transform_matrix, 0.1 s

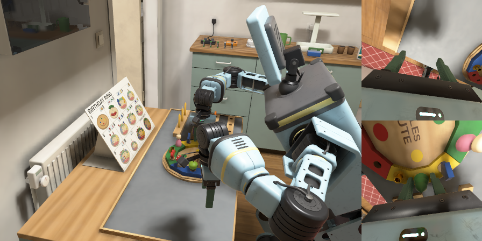R 479 -124 62, 0 1 -100, 100 0 0, 45. L 391 353 150, 0 1 -100, 26 -96 -1, 80. Base. Camera 330 1111 781, 18 -88 -45, -98 -21 3
right matrix: -0.002 1.000 0.002 0.479 1.000 0.002 0.006 -0.124 0.006 0.002 -1.000 0.062; gripper: 0.045
left matrix: 0.964 0.265 -0.004 0.391 0.265 -0.964 0.006 0.353 -0.002 -0.007 -1.000 0.150; gripper: 0.080
base: 0.000 0.000 0.000

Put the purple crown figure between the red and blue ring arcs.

right matrix: -0.003 1.000 0.000 0.479 1.000 0.003 0.006 -0.124 0.006 0.000 -1.000 0.067
